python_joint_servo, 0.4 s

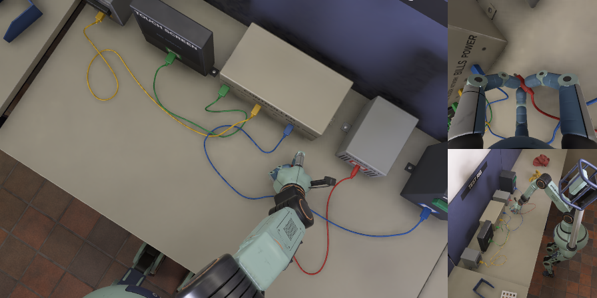R joints 19 41 108 99 19 53, 565 -125 34, 52 13 -85, -82 -21 -53, 11, tips 0 -12 130, 13 6 130, -13 5 130. Torso joints 290. Base. Camera 391 -10 1184, 10 6 -99, 54 -84 0
arm.servo_j([0.328, 0.710, 1.877, 1.729, 0.327, 0.921])
arm.gripper.move(0.011)
arm.move_thumb(0.000, -0.012, 0.130)
arm.move_index(0.013, 0.006, 0.130)
arm.move_middle(-0.013, 0.005, 0.130)
torso.move(0.290)
base.move(0.000, 0.000, 0.000)

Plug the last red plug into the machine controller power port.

arm.servo_j([0.329, 0.693, 1.881, 1.687, 0.325, 0.965])
arm.gripper.move(0.000)
arm.move_index(0.005, 0.005, 0.126)
arm.move_middle(-0.006, 0.004, 0.127)
